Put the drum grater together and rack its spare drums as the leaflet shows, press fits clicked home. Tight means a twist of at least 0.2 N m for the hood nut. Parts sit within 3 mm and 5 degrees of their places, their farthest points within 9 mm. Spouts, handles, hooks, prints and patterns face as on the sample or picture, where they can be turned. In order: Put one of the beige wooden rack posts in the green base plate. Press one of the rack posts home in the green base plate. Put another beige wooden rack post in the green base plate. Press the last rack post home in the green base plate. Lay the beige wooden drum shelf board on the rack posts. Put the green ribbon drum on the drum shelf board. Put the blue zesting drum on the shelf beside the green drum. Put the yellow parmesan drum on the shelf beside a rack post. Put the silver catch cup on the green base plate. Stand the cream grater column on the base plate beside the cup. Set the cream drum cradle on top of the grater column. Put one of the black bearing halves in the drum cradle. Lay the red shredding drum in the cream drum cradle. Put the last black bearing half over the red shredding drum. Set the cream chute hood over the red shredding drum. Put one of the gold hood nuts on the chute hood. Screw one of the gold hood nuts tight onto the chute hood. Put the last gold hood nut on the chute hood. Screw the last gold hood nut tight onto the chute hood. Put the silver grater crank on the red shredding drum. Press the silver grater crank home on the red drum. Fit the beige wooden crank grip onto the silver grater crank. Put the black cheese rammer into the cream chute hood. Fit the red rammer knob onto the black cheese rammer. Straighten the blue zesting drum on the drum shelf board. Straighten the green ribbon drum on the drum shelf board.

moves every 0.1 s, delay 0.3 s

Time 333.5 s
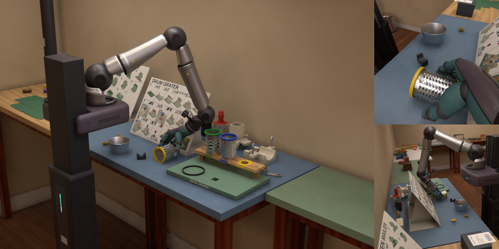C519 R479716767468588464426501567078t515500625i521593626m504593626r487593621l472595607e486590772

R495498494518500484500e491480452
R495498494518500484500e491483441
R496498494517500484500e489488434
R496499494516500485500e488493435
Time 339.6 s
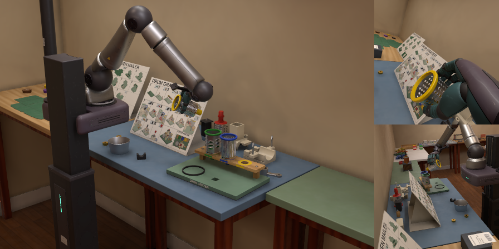C519 R498655752468579553509447584056t516508625i521578625m504579625r488578622l472589609e456567713

R539501475507517515500
R539502475508517515500
R539502475508517515500
R539501476508518514500
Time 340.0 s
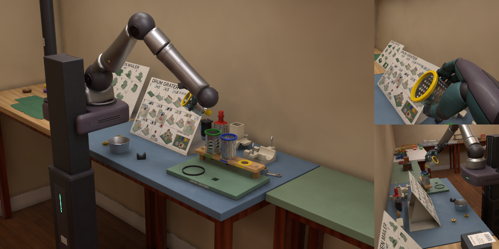C519 R510653745467568565534444575056t516507625i521578625m504579625r488578622l472589609e461575708

R539501476507518514500
R539501475507518514500e510524491
R539501475507517515500
R539501475508517515500
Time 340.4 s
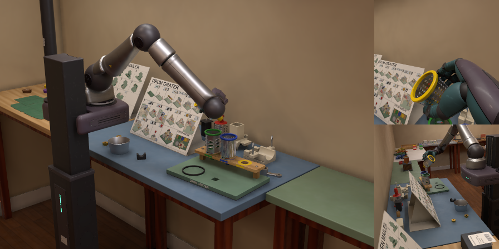C519 R523653737470556577557446562056t515507625i521578625m504579625r488578622l472589609e464584703

R539501476508517515500
R538501476508518514500
R538501476507518514500
R537501476507518514500
